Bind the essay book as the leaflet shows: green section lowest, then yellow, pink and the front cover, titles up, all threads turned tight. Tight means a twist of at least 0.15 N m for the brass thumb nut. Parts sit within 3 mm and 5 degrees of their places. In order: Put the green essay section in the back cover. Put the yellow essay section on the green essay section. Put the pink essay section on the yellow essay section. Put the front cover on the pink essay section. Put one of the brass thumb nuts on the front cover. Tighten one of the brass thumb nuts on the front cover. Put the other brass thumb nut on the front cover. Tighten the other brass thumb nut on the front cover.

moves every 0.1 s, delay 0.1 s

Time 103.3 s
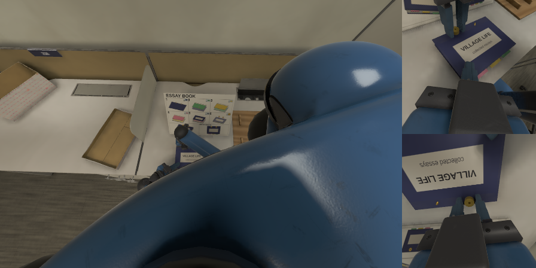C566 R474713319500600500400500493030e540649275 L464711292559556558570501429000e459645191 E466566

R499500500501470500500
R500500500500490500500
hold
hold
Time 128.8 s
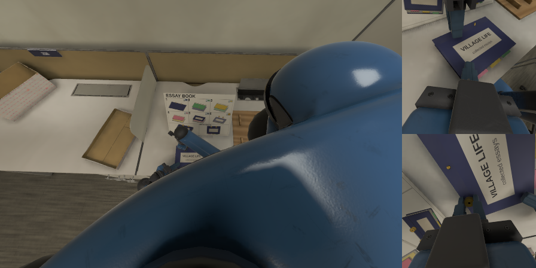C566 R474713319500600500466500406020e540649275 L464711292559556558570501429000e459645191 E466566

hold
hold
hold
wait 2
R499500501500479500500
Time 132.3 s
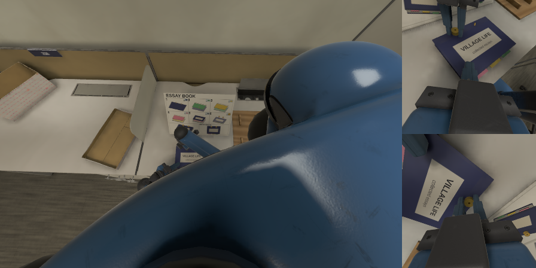C566 R474713319500600500429500571022e540649275 L464711292559556558570501429000e459645191 E466566

R500500501500544500500
R500500500500551500500
R500500500500547500500
R500500500500529500500
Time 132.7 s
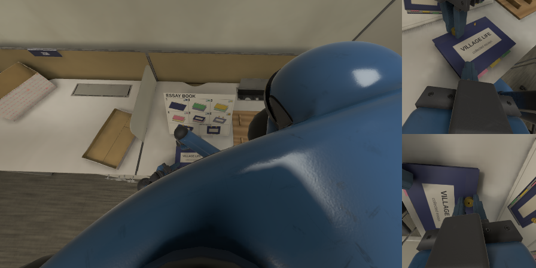C566 R474713319500600500482500598022e540649275 L464711292559556558570501429000e459645191 E466566

R500500500500511500500
hold
hold
R500500500500521500500
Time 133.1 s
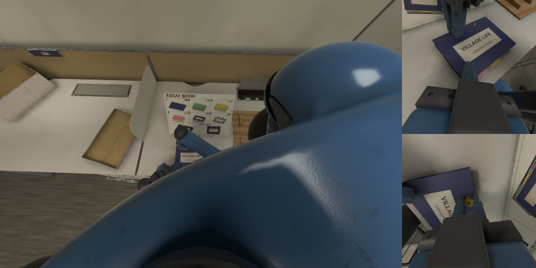C566 R474713319500600500500500600022e540649275 L464711292559556558570501429000e459645191 E466566

R500500500500543500500
R500500500500551500500
R500500500500548500500
R499500500500529500500
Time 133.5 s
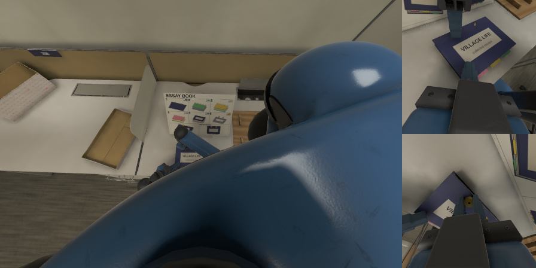C567 R474713319500600500557500582021e540649275 L464711292559556558570501429000e459645191 E466566

R499500500500510500500
hold
hold
R499500500500522500500
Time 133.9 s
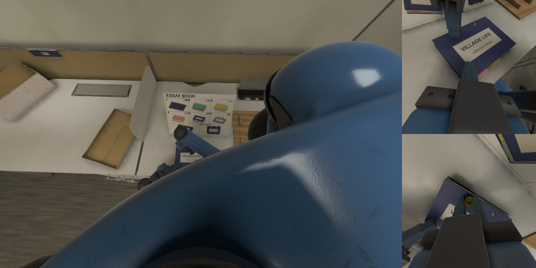C567 R474713319500600500570500571020e540649275 L464711292559556558570501429000e459645191 E466566

R499500500500543500500
R499500500500550501500
R500500500500549501500
R500500500499531500500
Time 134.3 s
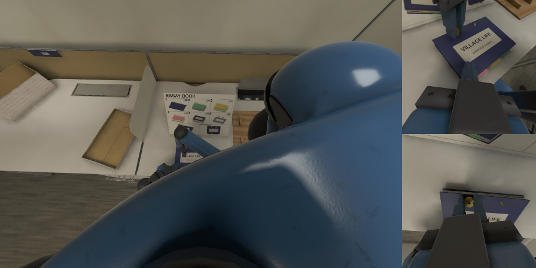C567 R474714319500600500598500520022e540649275 L464711292559557558570501429000e459645191 E466566

R499500500499511500500
R499500500500503500500
hold
hold
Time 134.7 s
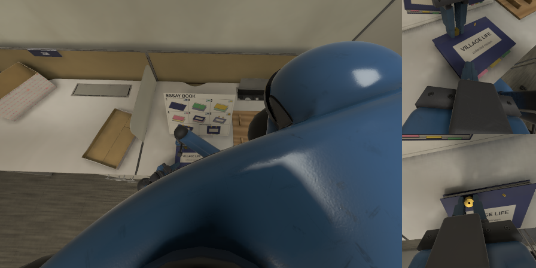C566 R474714319500600500600500501021e540649275 L464711292559556558570501429000e459645191 E466566

R499500500500521500500
R499500500500543500500
R499500500500550500500
R499500501500548501500
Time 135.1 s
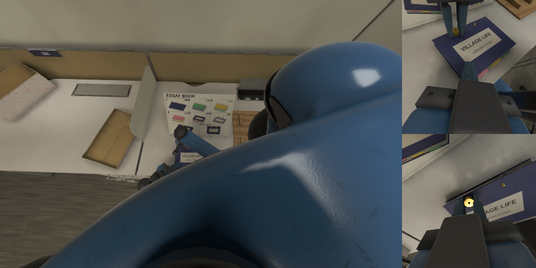C566 R474714319500600500592499461022e540649275 L464711292559556558570501429000e459645191 E466566

R499500501500530501500
R500500501500511500500
hold
hold
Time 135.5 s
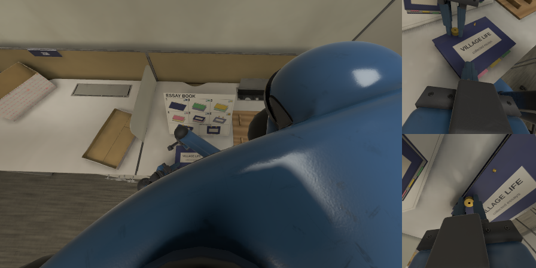C566 R474714319500600499572500431021e540649275 L464711292559556558570501429000e459645191 E466566

R499500501501500500515
R499499501501499500519
R499497501
R499494501501500500523
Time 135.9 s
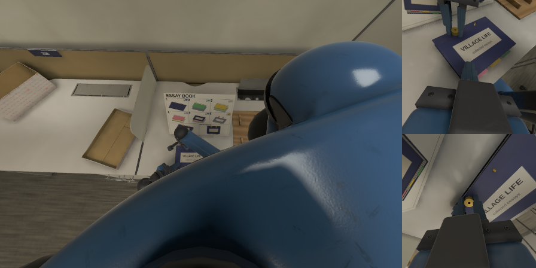C566 R474713319500600500572500431027e540649275 L464711292559556558570501429000e459645191 E466566

R500491500
R501489499
R501492500
R500497500
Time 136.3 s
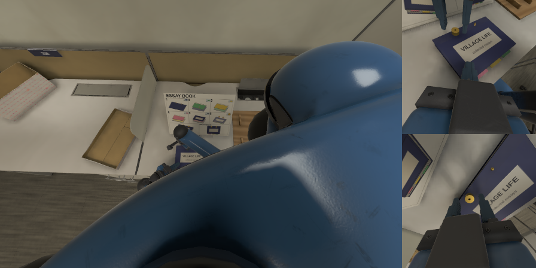C566 R474709319500600501572501431044e541649275 L464711292559556558570501429000e459645191 E466566

hold
hold
R509493507499502500500
R520485515499505500500
R531481520499507500500
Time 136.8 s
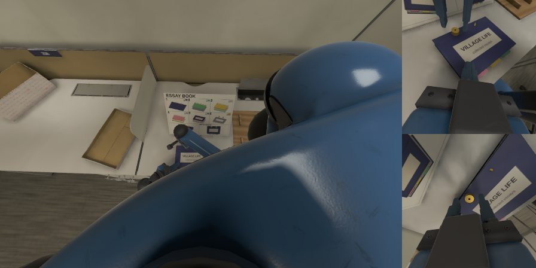C567 R475708320500600500571501430044e541649274 L464711292559556558570501429000e459645191 E466566

R540480522500509500500
R544479521501511500500
R546479518501511500500
R548479515501511499500
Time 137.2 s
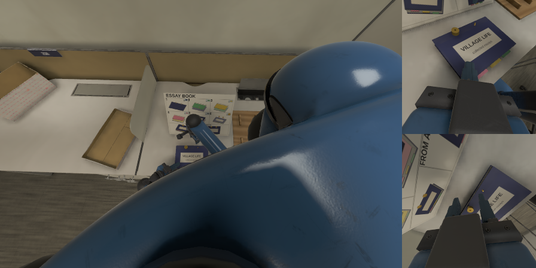C567 R489700329499600500563501422044e544649269 L464711292559556558570501429000e459645191 E466566

R549480514501510499500
R550483515501509499500
R551486515501508498500
R551490516500506498500
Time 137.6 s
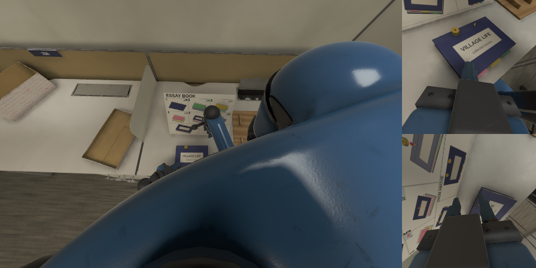C566 R513690337498600502548502413044e542648263 L464711292559556558570501429000e459645191 E466566

R552494518500505499500
R552497518500503499500
R553500516500501498500
R553502515
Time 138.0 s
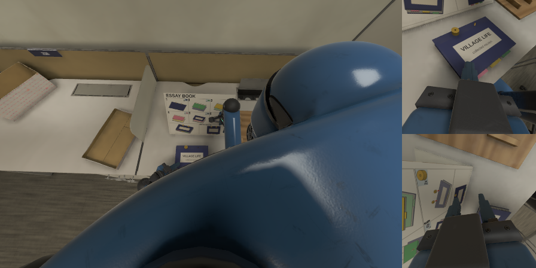C566 R536686344499600502542502409044e537649266 L464711292559556558570501429000e459645191 E466566

R553503514499500498500
R553504511499499498500
R554505509499499499500
R555506507499499499500
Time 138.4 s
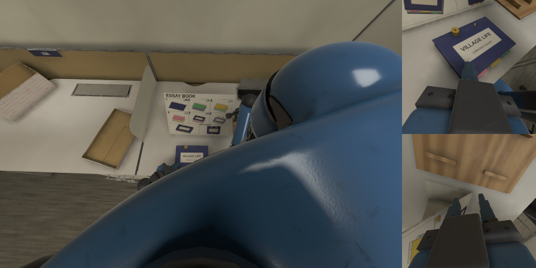C566 R559688350500600501542501409044e537649275 L464711292559556558570501429000e459645191 E466566

R555507505
R554508503
R554508502
R554509500
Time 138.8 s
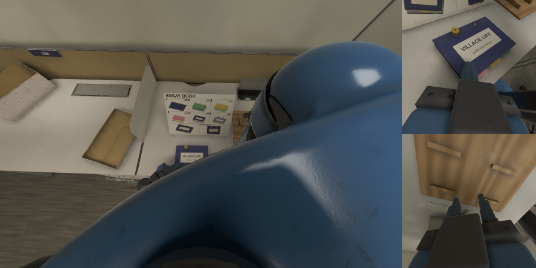C567 R583691352500600500543500410044e542649285 L464711292559556558570501429000e459645191 E466566

R554510500499501500500
R553512500499502500500
R554513501500503499500
R553515502500504499500
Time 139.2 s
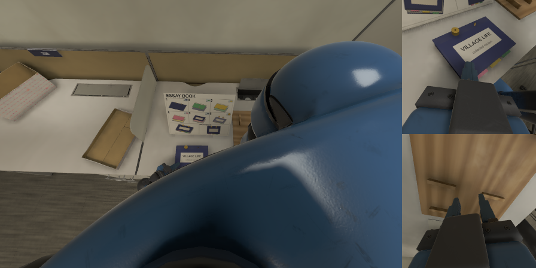C566 R606695352499600499541500409044e553646294 L464711292559556558570501429000e459645191 E466566

R552516503500504499500
R552515501500504499500
R549513498500504499500
R537512497500503499500
